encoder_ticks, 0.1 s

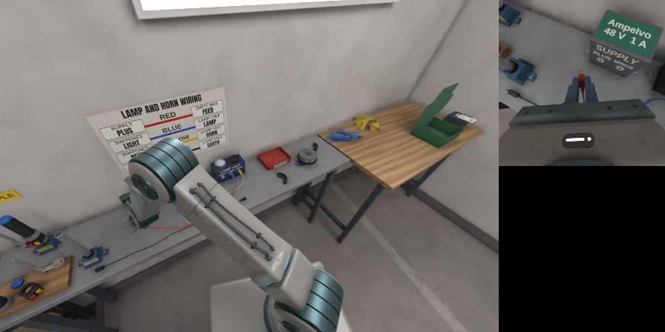R joints -48 50 4 101 17 -13 -17, 485 511 74, 44 49 -75, 75 -66 1, 11. Torso joints 566. Camera 3 135 780, 70 -14 -70, -20 -98 0
1506,2619,2095,3200,2236,1896,1854,11,566

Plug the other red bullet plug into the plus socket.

1374,2630,1955,3182,2391,1920,1888,0,566
